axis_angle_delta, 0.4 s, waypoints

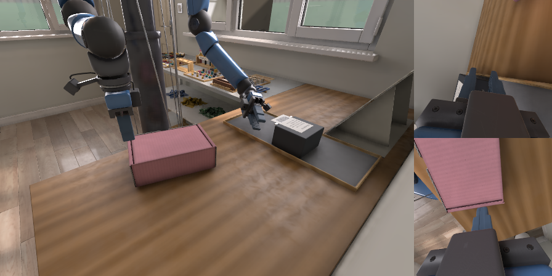R 512 -103 892, 0 0 -100, 100 4 0, 0. L 450 323 826, 93 -24 -27, -31 -18 -93, 28. Base. Camera 995 -58 1158, -80 28 -53, 33 95 0

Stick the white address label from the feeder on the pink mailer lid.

right position: -0.1 0.1 0.1; rotation: -0.63 -0.78 -0.06 0.3
left position: -5.3 7.9 2.0; rotation: 0.73 -0.61 0.29 21.0
base: 0.0 0.0 0.0
